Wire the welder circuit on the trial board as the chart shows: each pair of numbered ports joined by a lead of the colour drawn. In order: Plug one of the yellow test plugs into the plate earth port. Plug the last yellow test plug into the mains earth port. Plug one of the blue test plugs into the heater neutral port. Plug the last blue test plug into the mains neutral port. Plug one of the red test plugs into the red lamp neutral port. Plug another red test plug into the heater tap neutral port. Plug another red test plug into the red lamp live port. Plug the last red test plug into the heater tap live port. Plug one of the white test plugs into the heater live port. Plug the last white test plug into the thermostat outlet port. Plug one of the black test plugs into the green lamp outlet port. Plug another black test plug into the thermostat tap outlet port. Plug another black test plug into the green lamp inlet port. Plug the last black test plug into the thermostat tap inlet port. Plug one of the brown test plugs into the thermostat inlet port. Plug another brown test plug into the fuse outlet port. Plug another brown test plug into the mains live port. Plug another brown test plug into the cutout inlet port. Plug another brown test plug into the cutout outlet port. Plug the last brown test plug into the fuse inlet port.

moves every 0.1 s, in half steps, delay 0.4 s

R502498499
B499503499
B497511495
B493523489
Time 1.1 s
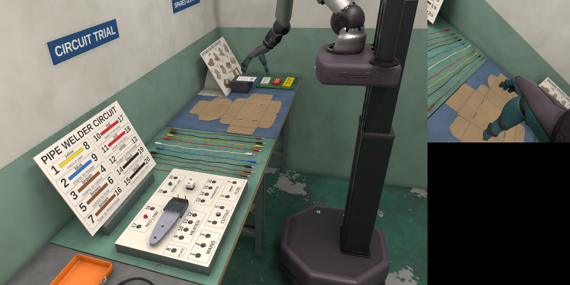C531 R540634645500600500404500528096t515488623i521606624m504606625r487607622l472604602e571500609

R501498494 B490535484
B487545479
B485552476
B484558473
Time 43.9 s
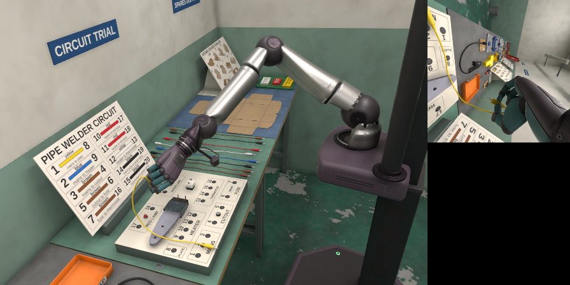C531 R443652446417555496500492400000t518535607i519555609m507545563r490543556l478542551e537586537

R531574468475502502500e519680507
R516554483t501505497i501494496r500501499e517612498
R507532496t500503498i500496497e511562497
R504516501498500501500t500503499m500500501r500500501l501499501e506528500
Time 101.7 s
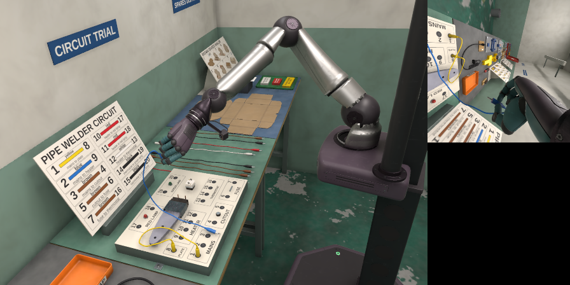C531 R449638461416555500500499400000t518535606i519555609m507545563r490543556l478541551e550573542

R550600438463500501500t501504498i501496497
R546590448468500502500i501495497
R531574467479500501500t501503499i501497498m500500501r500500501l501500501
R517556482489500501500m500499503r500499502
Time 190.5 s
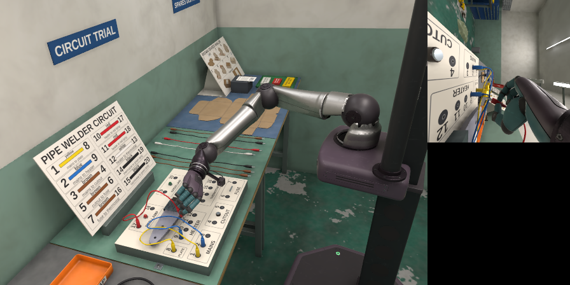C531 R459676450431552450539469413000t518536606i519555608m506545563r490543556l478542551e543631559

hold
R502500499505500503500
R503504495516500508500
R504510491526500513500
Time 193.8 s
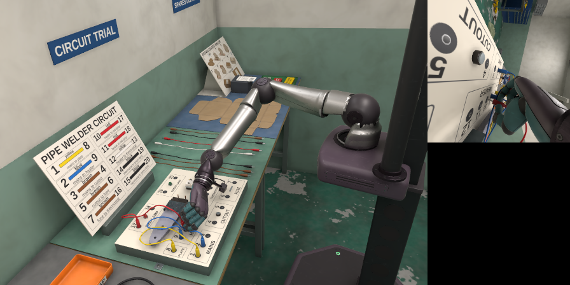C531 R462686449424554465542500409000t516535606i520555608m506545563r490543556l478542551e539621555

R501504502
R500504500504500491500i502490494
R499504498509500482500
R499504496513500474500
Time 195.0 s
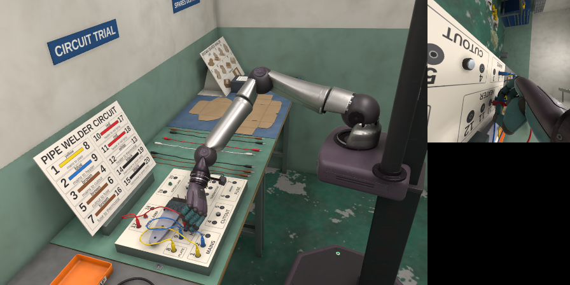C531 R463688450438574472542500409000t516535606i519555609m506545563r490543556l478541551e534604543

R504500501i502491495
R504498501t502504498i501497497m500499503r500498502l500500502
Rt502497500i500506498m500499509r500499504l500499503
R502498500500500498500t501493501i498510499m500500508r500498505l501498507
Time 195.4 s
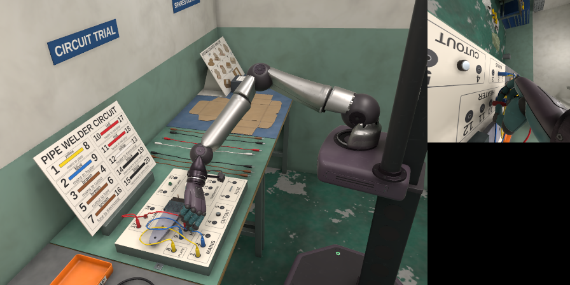C531 R463688450441576473542500409000t516535606i518555609m506545563r490543556l478541551e534603542

R502494500503504488500t500492501i498510500m500500506r500499505l500499504
R499490498508508477500t500495500i499505500r499499504
R499488498510510467500i500501500m500500502r499500504l500500502
R499486498514510462500m500500502r500500505
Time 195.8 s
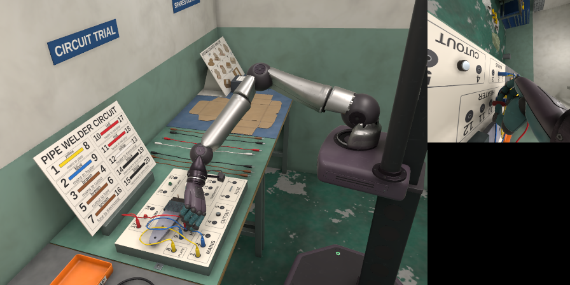C531 R463688450442577473542500409002t517534606i519558607m506543569r490542559l478541553e534603542

R499486498514512462500r500500506
R497484497514512462500t500501500r500500505l501500501
R497484497514512462500
R496486499514512462500l500499501
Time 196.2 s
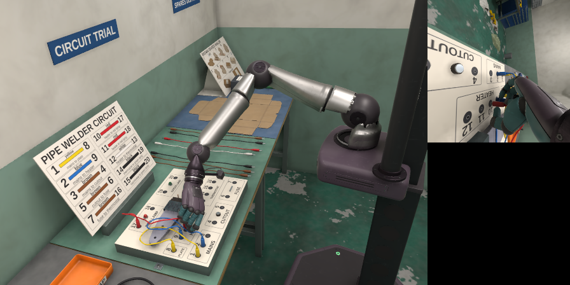C531 R463688450451584478538498407012t517528606i517566608m506544573r490540564l478540558e532597534

R496486499514512462500
R496486499514512462500
R496488499514512462500r500500499
R498488500513510464500m500500501r500500498
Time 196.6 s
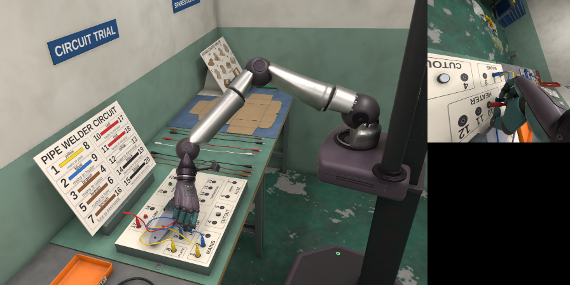C531 R463686450470595488531498405011t517528606i518566608m506544574r490540570l479540559e530593524

R500492500509508473500
Rr500500498
Rr500500498
R502498500
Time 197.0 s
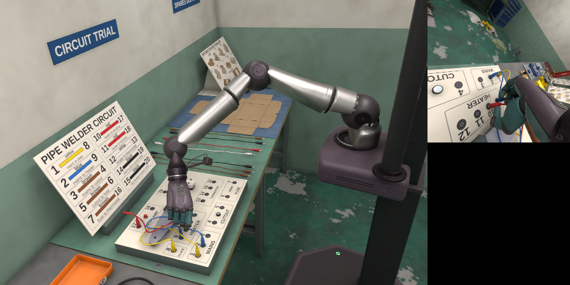C531 R463684450491600496524499403011t517529606i518566608m506544574r490540569l478539560e527594515

hold
hold
R500500502t500505500i500495500
R495502503
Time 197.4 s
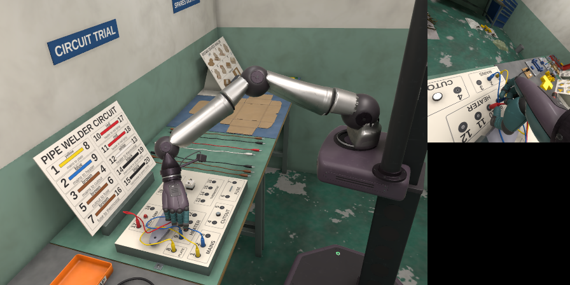C531 R463684450500600499522499402011t517529606i518566608m506543575r490540567l478539560e526596512

Ri501495500
Ri501495500
Rt500501500i501495500
Rt500501500i500495500
Rt500503500i500495500
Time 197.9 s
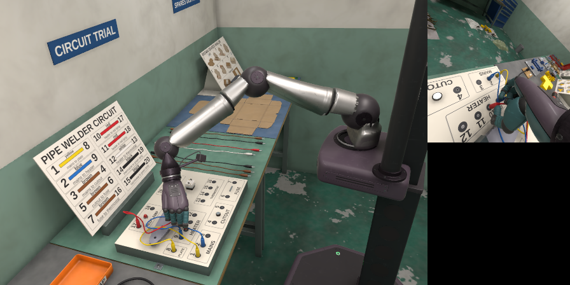C531 R463684450500600499522500402005t517533606i518562608m506543575r490540567l478539560e526597512

Rt500503500i500495500
R506500501t500503500i501495499
R510502502t500499499i500499499
R509506504t500504497i501494496m500500498r500500498l501501499
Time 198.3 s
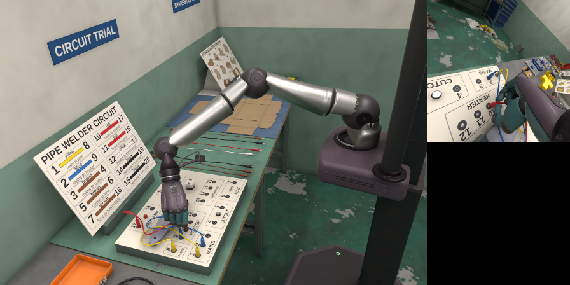C531 R462684450500600499522500402000t517535607i519556608m506543575r490540567l478539560e526597512

R507512504t501510495i502490494m500500497r500500497l501501497
R501512502t502513493i503487492m500500497r500500497
R500516500m500500497r500500497l501500497
R500516498m500500497r500500497
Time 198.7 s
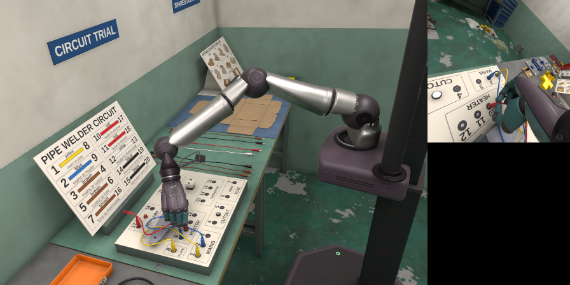C531 R463684450500600499522500402000t517536606i519553608m506543574r490540567l478539560e526596513

R505516497m500500497r500500497l500500498
R509516498m500500497r500500497l500500498
R510516502
R509516506m500500497r500501497l500501498
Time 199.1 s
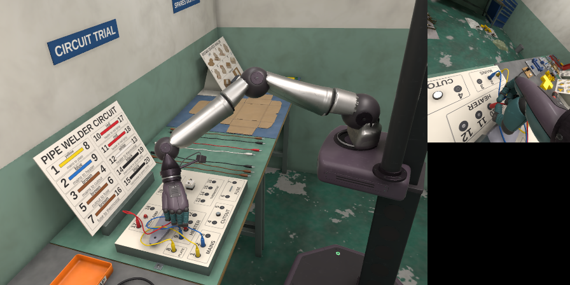C531 R463685450499600499522499402000t517536606i519553608m506544570r490540563l479540556e526597512

R506516510
R502516509m500500497r500501498l500501498
R499516506
Rm500501498r500501499l500501499
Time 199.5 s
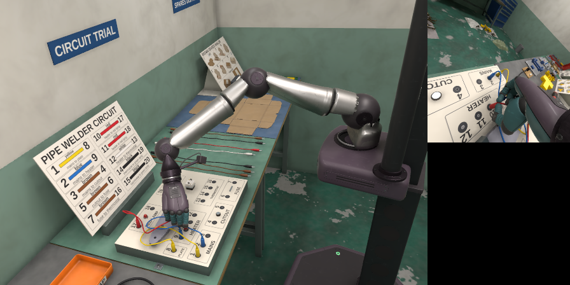C531 R463685450499600499521499402000t518536605i519553608m507544567r490540560l479540554e526597512

R502508500
hold
Rt501513494r499501499
hold
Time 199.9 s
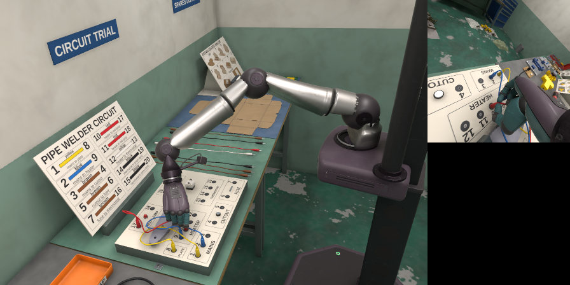C531 R463687451500600499522499402000t518536605i519553607m507544564r490541557l478541552e525598512

hold
R502504500t501511495i502490494m500500501
R502500500t500504498i500499497m500498503r501498502l501498502
Rt500496500i499509500m500500506r501498507l501498506
Rt499492502i498512500m500499507r500498508l501498507
Rt499491503i498512501m500500506r500500506
R504496501t499495501i499505501m499500508
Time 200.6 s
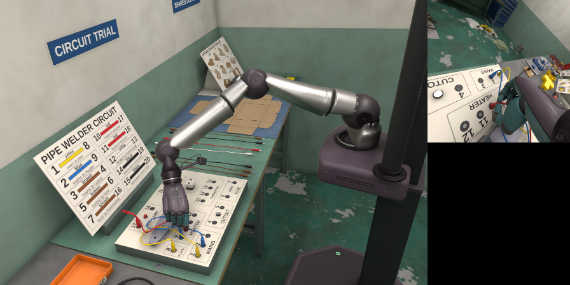C531 R463687450500600499522499402000t518536605i519553607m507544564r490542557l478541552e525598512

R504486499t500499499m499501508r500500502l500500501
R504474499l500500501
R502454499m500502504
R502440500m500501502
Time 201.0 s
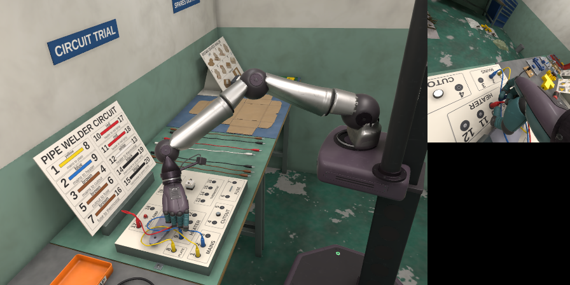C531 R463687451500600499522499402012t517528607i517566607m506543572r490540565l479539559e525598513

R502430500m500500499
R504428501
R502438499m500500498
R502450499m500500498
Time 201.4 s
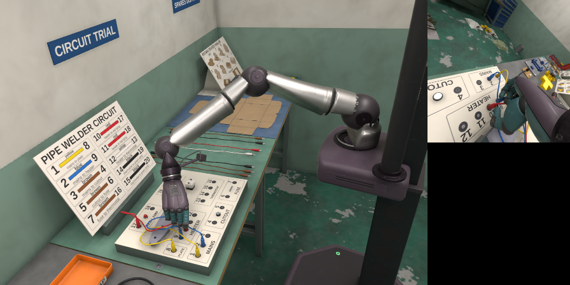C531 R463681450500600499522499402012t517528606i517566608m506544578r490540566l479539560e527594513

R502470499
hold
R504494501
hold
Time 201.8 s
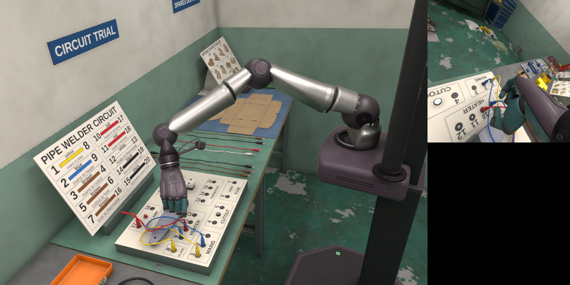C531 R463671450500600499521500402012t517528606i517566608m506544576r490540566l479539560e529589513

hold
R511498521500502500500t500505501i501495500
R523496547500506498500
R539496582501510496500t500504500i500495500e531460557
R551496608499514496500i500494500e543450575
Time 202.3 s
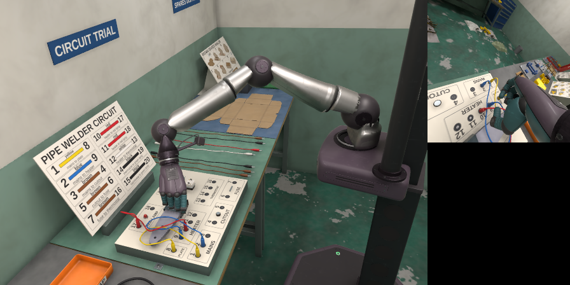C531 R463669450500600499522500402012t517528606i517566608m506544575r490540566l479539560e529588513

R558496624499516496500t500501500
R562496631499518496500t500502500
R564494633500518494500t500503500
R564494633500518494500t500503500
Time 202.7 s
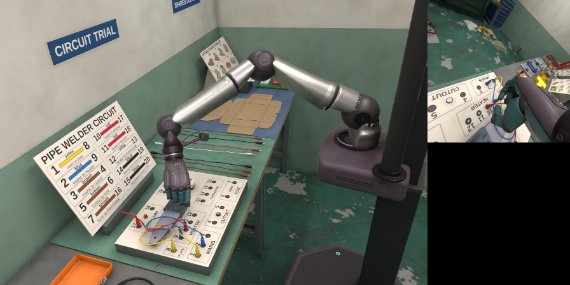C531 R468669461501600500517499401004t517533606i518560608m506544575r490540566l479539560e533582521

R562496631500518494500t500500499i500498499
R562496631500518494500t501503497i501495497m500500498r500500498l500500498
R562496631500518494500t500500499i500498499m500500499r500501500l501500500
R562496633500518494500t501504498i501496498m500500498r500500498l500500499
